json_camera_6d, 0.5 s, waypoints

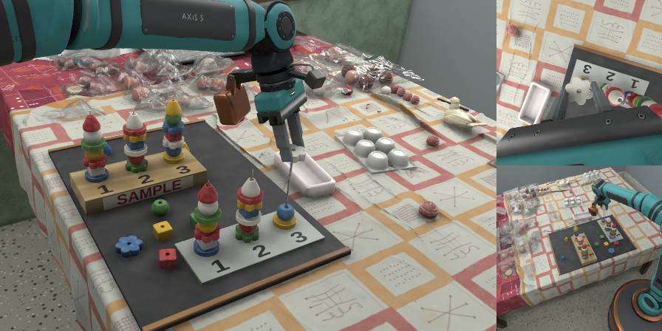R 82 -30 930, 24 90 36, -48 43 -77, 42. Camera 636, 7 -85 -52
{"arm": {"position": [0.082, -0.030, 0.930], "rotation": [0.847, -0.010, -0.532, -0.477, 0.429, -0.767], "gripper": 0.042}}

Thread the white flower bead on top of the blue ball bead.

{"arm": {"position": [0.077, 0.036, 0.970], "rotation": [0.849, -0.015, -0.529, -0.471, 0.432, -0.769], "gripper": 0.033}}
